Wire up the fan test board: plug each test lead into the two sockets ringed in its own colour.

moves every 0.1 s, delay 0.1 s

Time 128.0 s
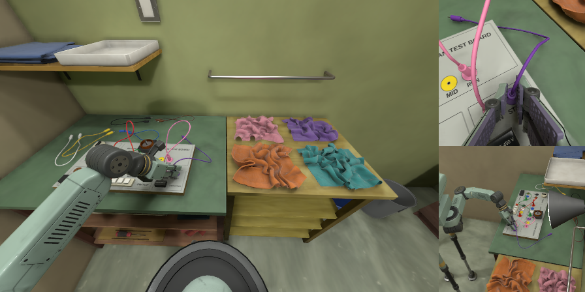C543 R457617339532580551585500447012e411591224

R500512500
R500515500
R500517500
R500517500
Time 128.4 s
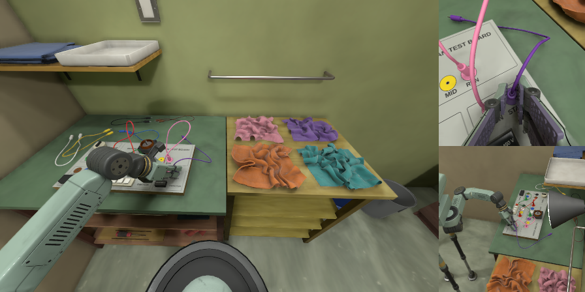C543 R457618339533579552585500447013e411592224

R500517500
R500501500499500500500
hold
hold
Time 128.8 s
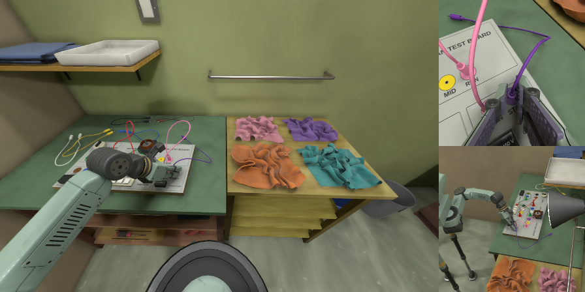C543 R457618338533579551585499447012e412592223

hold
hold
hold
R499500500499500501514
R499499500
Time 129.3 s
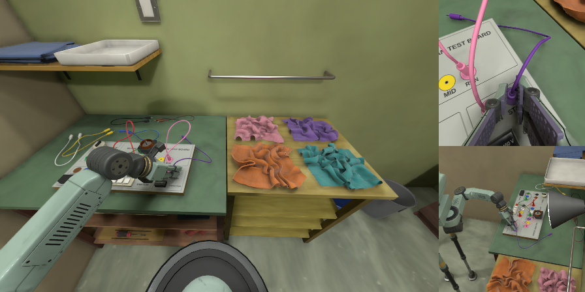C543 R457618338533579551585500447012e412592223

R500498500
R500497499
R498494496
R495489492
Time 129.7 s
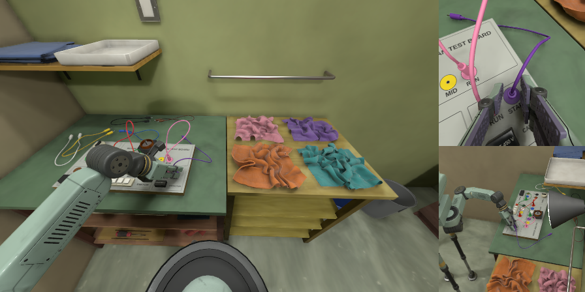C543 R457617338532580551585500447026e411591224

R491480486501500499500
R488472483503501498500
R485461487503505498500
R485453495502510499500
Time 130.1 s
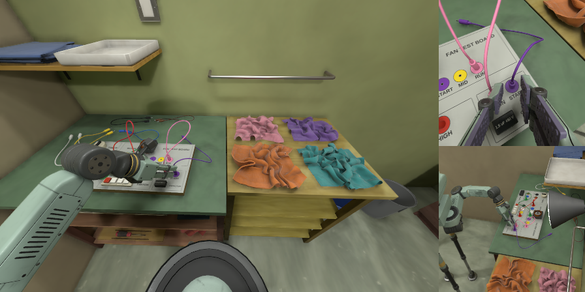C543 R452605332534578552583500445026e413589217

R487451508496519503500
R491453520491527509500
R496459529488531513500
R499467531488530516500
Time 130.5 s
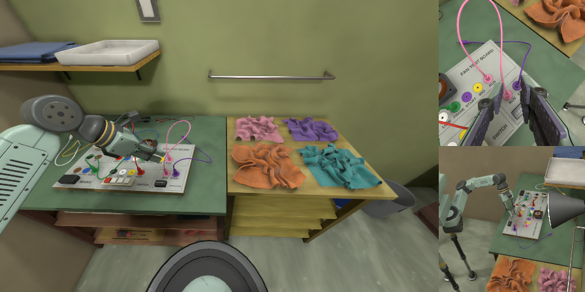C543 R448588336541584535565500424026e409578230

R501473532490530517500
R502479533493530518500e517452566
R503484535495531518500e524452559
R504487536497531518500e527462555
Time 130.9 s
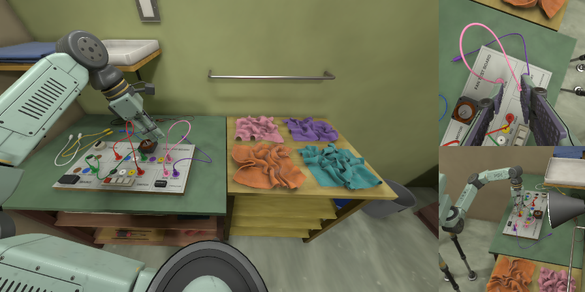C543 R448577349529595508527500404026e412558261

R505493539499532518500
R506499541501533516500
R507506544503534513500
R508513546504534510500
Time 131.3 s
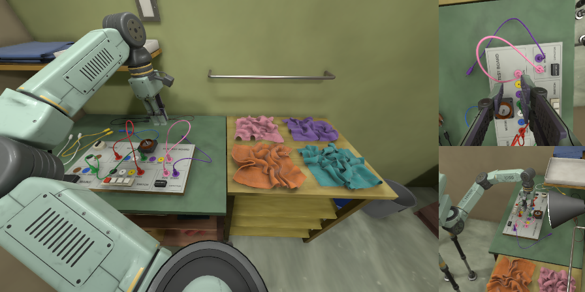C543 R450574365508600498482500402026e422547283

R508523550503534507500
R509533551502532504500
R508542547502526502500
R508548542502519501500
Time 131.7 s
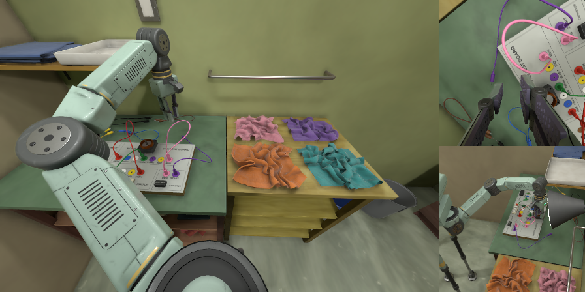C543 R453587387500600500437500422026e433553303

R506552534501511501500
R505553525501505501500
R503548516
R502539509
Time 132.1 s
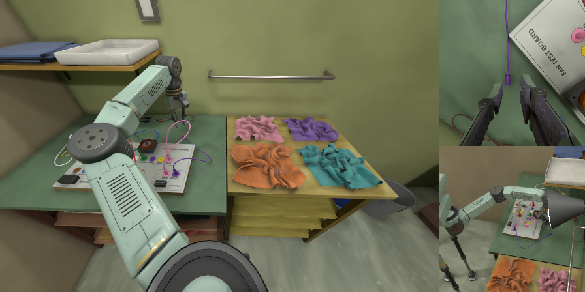C543 R455605397499600500429500429026e436561310

R501529505
R500521502
R500511500
R500504500
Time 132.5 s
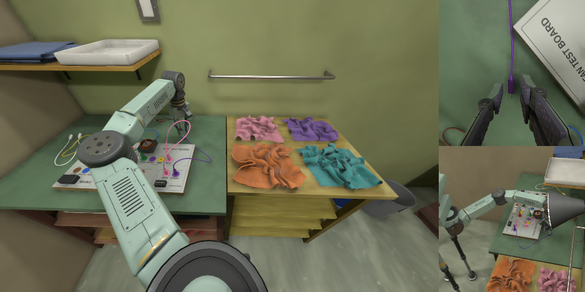C543 R455616399499600501429500429026e435568311

hold
hold
R500505500499500500494
R500510500499500499500
R500516501
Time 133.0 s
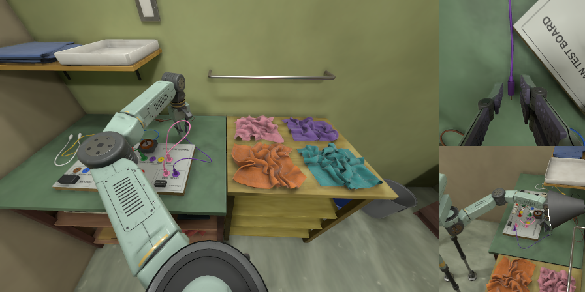C543 R455618399499600500429500429024e435568311

R500518501
R501516500
R500511500
R500506500
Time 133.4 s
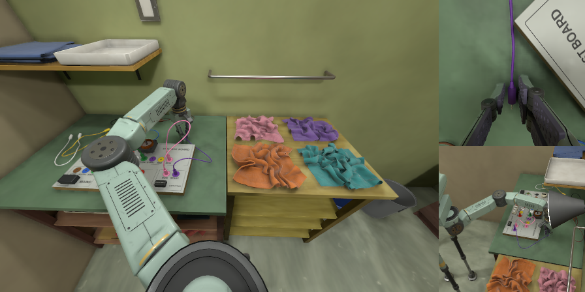C543 R455624399500600500429500429020e435572311

hold
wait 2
R500500500500500500491
hold
hold
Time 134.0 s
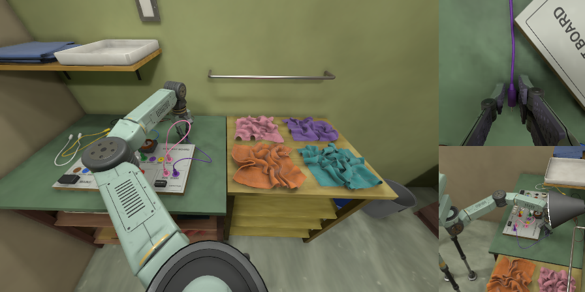C543 R455625399500600500429500429020e434573311

hold
hold
R500499500
R500495500
R500488500
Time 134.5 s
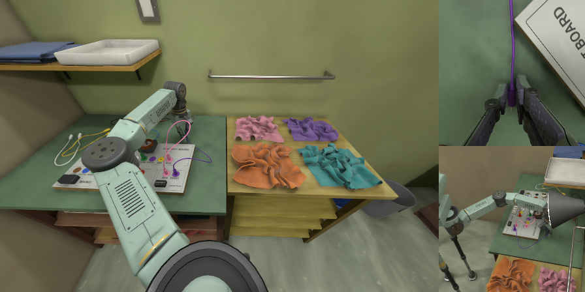C543 R455625399500600500429500429013e434573311

R500478500499500499500
R500467501497500497500
R502462503496493496500
R505461507496480495500
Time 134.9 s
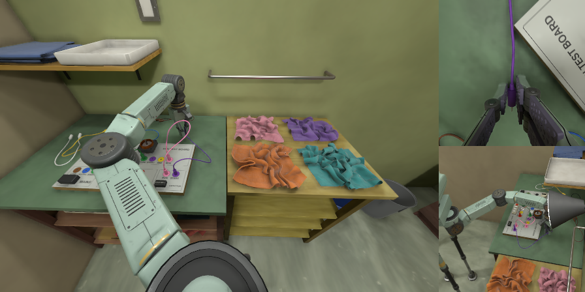C543 R455617399502600498429500429013e436569312

R506467508496470496500
R506473508497465497500
R505478507499464497500
R504480506500463498500
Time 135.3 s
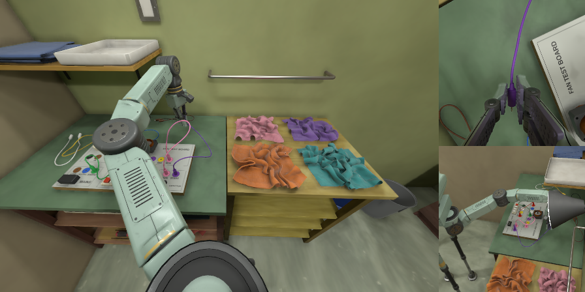C543 R457603402509599495460499408013e444562317

R504483504500463499500
R504484504500463499500
R503485503500463499500
R502485502501463498500
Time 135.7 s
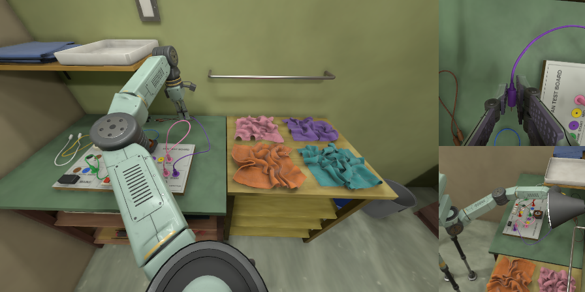C543 R459595404512599501511500401013e444558316

R501487500501464497500
R500488499502464496500
R499489498504464495500
R497490496507464494500
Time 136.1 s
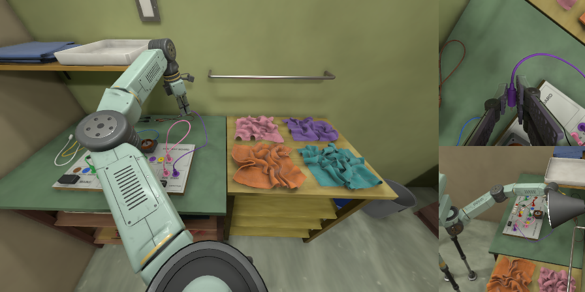C543 R460590404513599510560500420013e441555312

R496491493509465493500
R495492490512466492500
R492494487516467493500
R489496484519470494500
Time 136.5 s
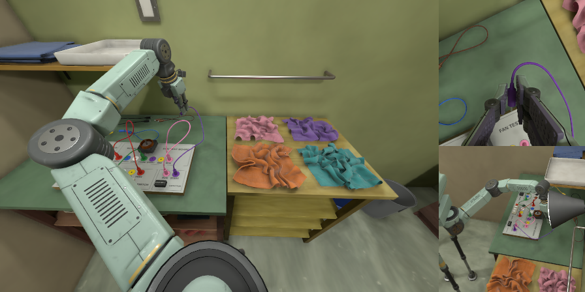C543 R458586401512594533593501464013e426553294

R485500477524476494500
R479505469530484494500e461523421
R473510462533492495500e463543410
R469515457534497497500e472563405
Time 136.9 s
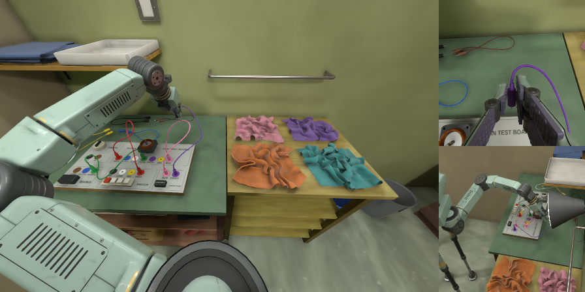C543 R451586391503574567600500494013e411561263

R466520453532500498500
R466522454528501498500
R466525456519500499500e514561423
R467527459e518529438
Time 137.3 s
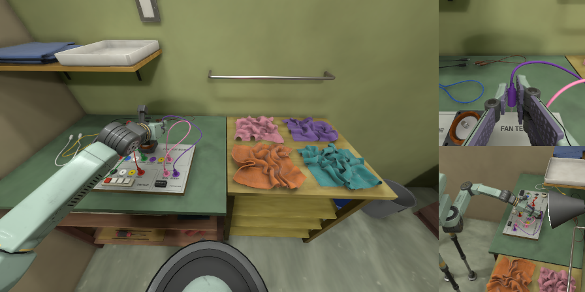C543 R438594374504542591600500496013e409586234

R472530467499500500500e514505454
R482532479495501500500
R491532490494500500500
R497524497
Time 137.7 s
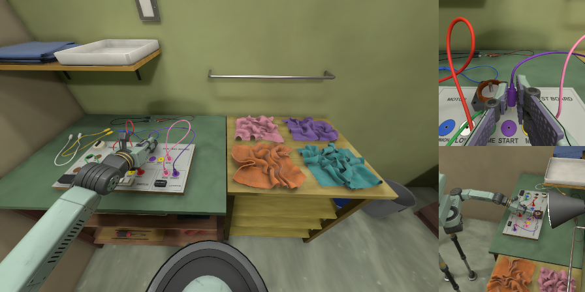C543 R427605360504537593600500496013e415593214

R500516500
hold
hold
R500500500
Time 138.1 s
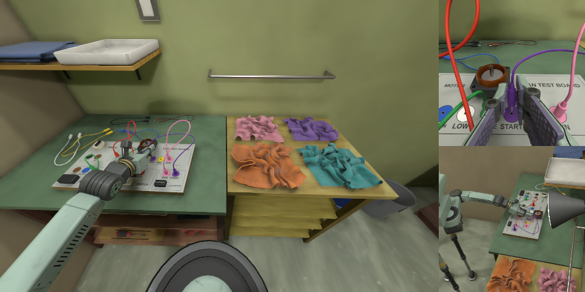C543 R427612359504540592600500496013e415596213

hold
hold
hold
hold
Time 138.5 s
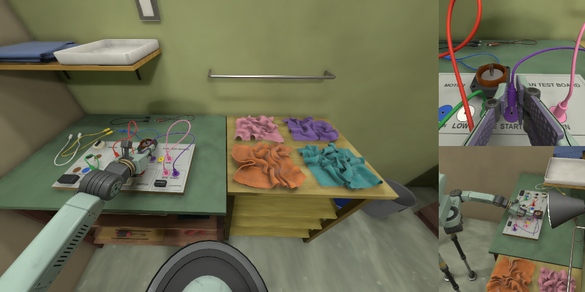C543 R427612359504540592600500496013e415596214

hold
hold
hold
hold
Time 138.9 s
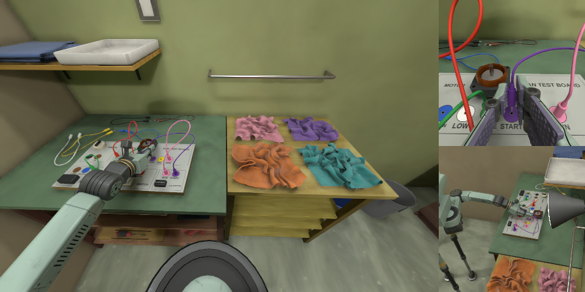C543 R427612359504540591600499496013e415596214

R500503500
R500505499
R500506499
R500505500
R500504500
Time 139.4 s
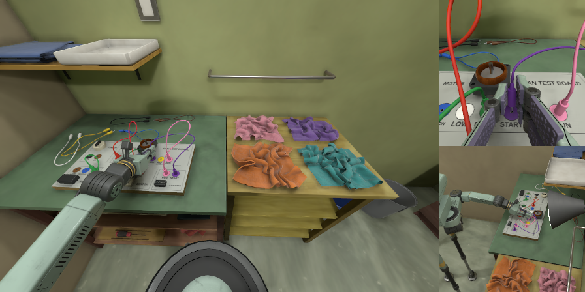C543 R427613359504540592600499496013e416597213

R500502500499500500500
R500501500496500501500
R500500500493500501500
R500500499490500501500
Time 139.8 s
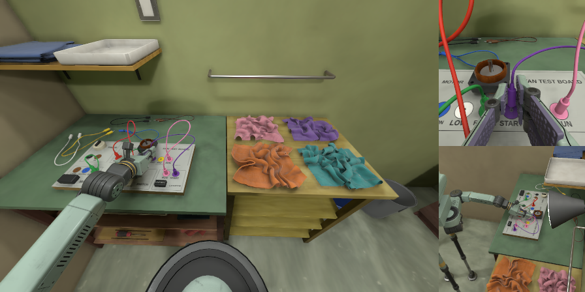C543 R427614359504543590600500496013e415594215

R499499499487500501500e492463512
R499499499485500501500
R500500499484500501500
R500500499485500500500
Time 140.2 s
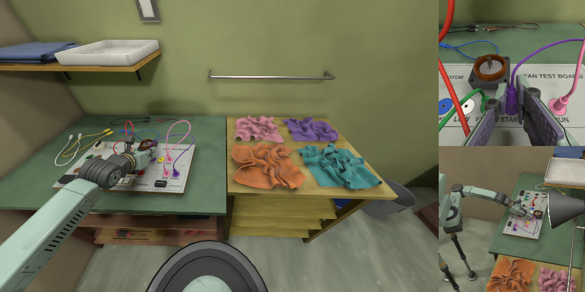C543 R427615359503559580600500496013e412580221

R500500499485500500500
R500500499486500501500
R500500499486500501500
R500500499488500501500
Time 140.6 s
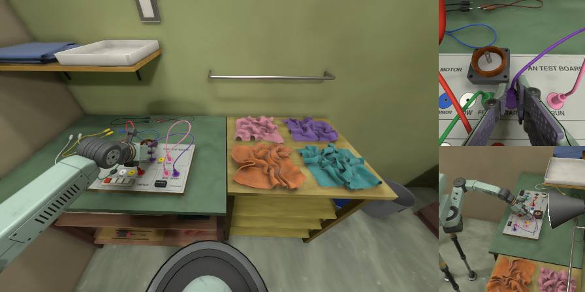C543 R427614359503574568600500496013e411571228

R500500500491500501500
R500500500495500500500
hold
hold
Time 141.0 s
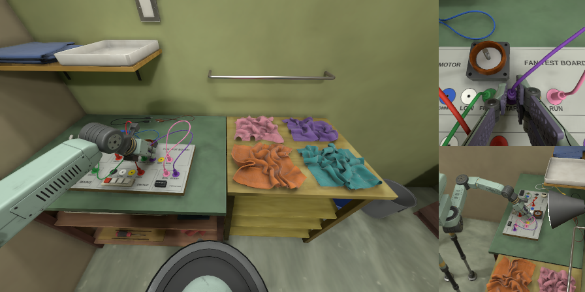C543 R427614359503582557600500496013e410564234

hold
hold
R500500499501500500494
R500501498504500499494
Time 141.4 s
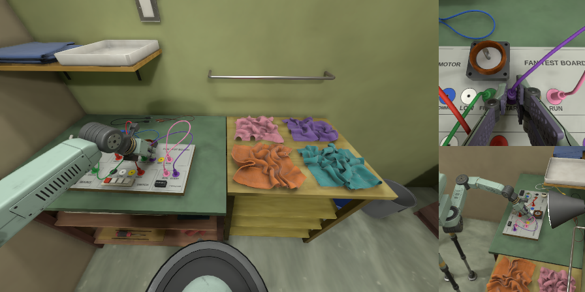C543 R427614359503582557600500496013e410565234

R500502498504500499494
R500504499
R500506500
R500508500
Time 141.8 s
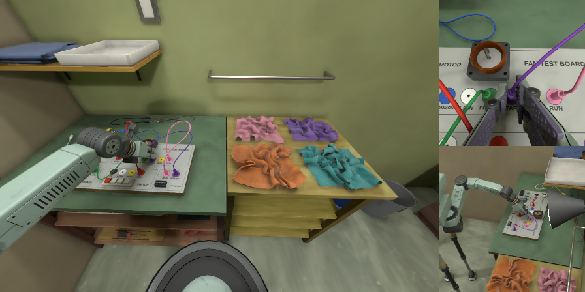C543 R427615358503579561600499496012e410567231

R500508500
R500510500
R500512500
R500513500
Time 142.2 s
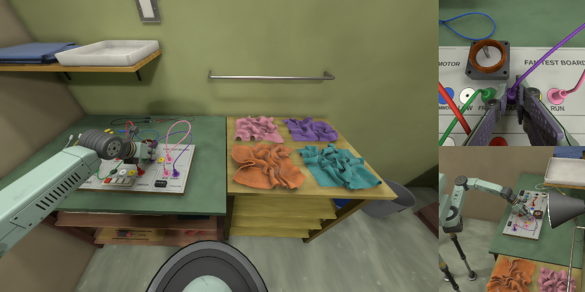C543 R427616358503579561600500496012e410568232

R500513500
R500514500
R500517500
R500518500
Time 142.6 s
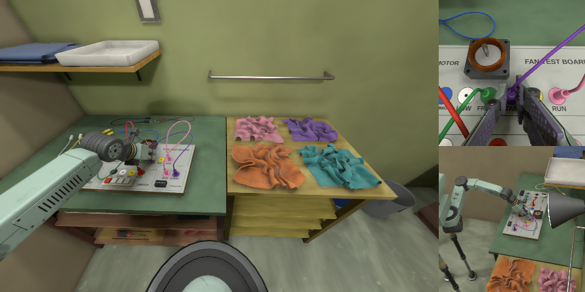C543 R426617359503578562600500496013e410569231

R500517500
R500519500
R500502501499500500500
hold
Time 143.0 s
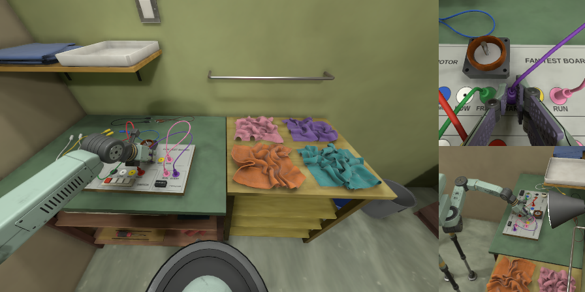C543 R426618359503578562600500496012e410569232

R500502500
hold
hold
hold
R500500500498500500514
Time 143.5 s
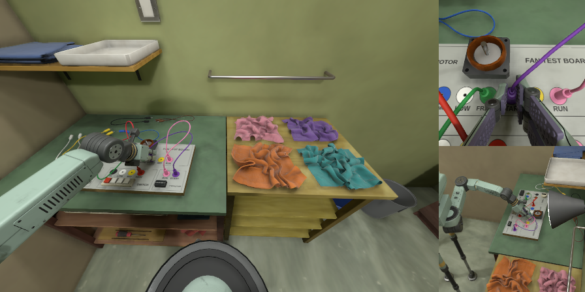C543 R427618358503579562600500496012e410569231

R500499500
R500498500
R500497499
R500494495
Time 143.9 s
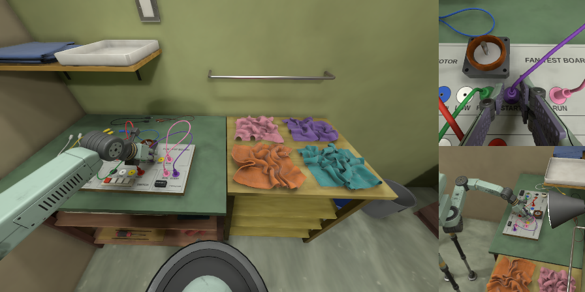C543 R427617358503580560600499496026e410568231

R499488490
R499479483503500499500
R499472478505500499500
R498462472505500500500
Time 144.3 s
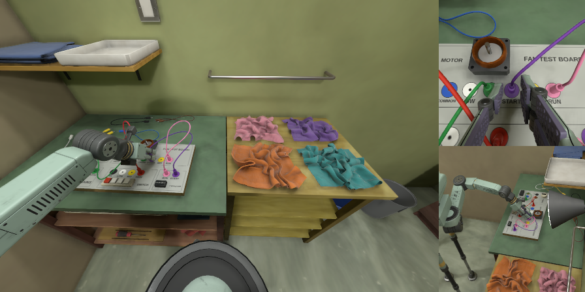C543 R426613354503579562600499496026e411567227

R498455469501500500500
R498452467491500501500
R498454469481501501500
R499461471477501501500
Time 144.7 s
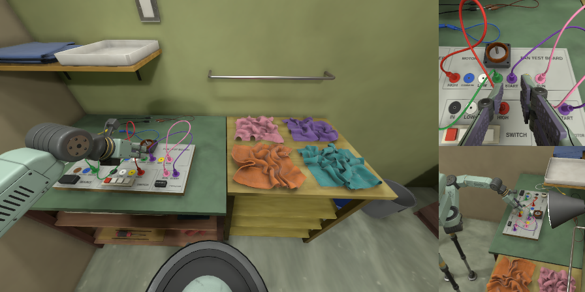C543 R426596342503579562600500496026e416561215

R500470474480500501500e506469515
R500479479486500500500e500490512
R500486486492500500500e498499506
R500495493
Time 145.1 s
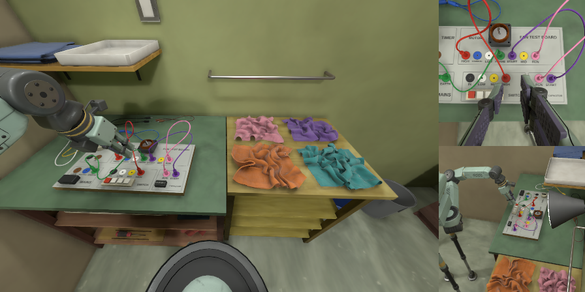C543 R425582331502592539600500496026e419548219

hold
hold
R499500500
hold
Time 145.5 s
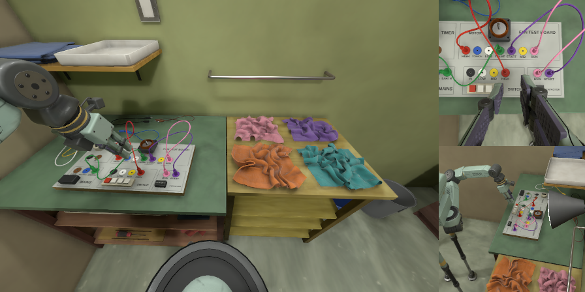C543 R425581329502593536600500496026e419548220

B501502499
B503507498
B505512496
B507517494
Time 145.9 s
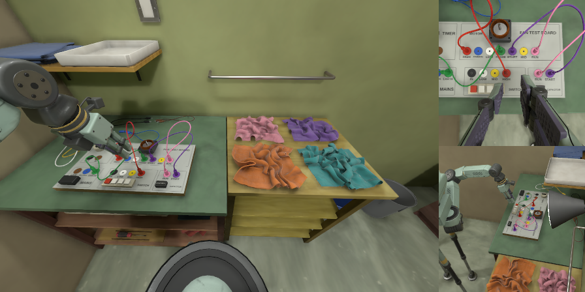C543 R425580329502593536600500496026e419548219

B510522492
B512527490
B513531489
B514534488
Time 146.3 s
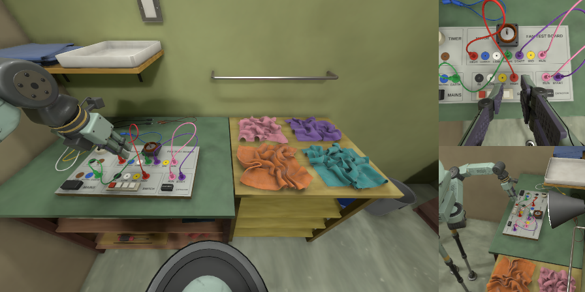C543 R425581329502593536600500496026e419548220

B516537487
B518540486
B519541485
B519543484
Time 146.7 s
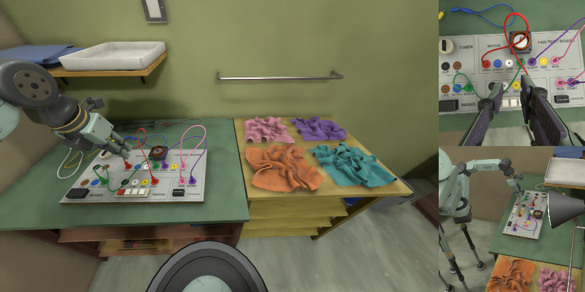C543 R425581329502593536600500496026e421548219

B520545484
B520546484
B520545484
B520544484
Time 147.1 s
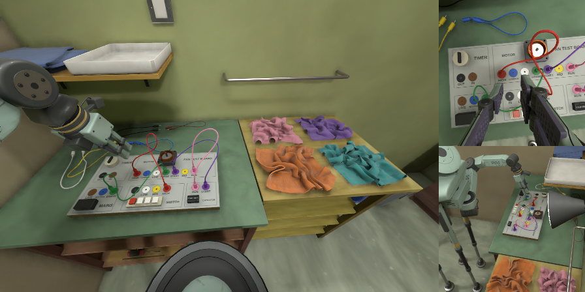C543 R425581329502593536600500496026e421548219

B520544484
B518541485
B517539486
B515535488
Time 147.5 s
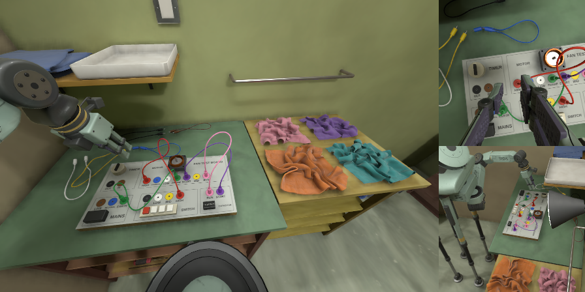C543 R425581329502593536600500496026e421548219

B514533488
B513529490
B511525491
B509520493
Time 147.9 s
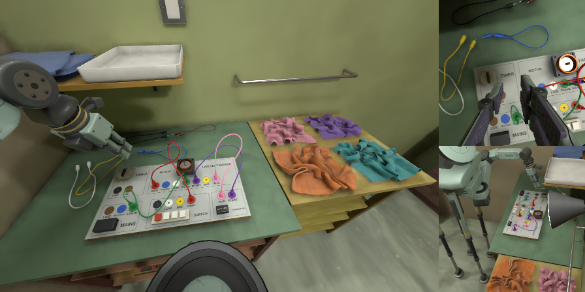C543 R425580329502593536600500496026e420548219

B506515494
B504510496
B502505498
hold
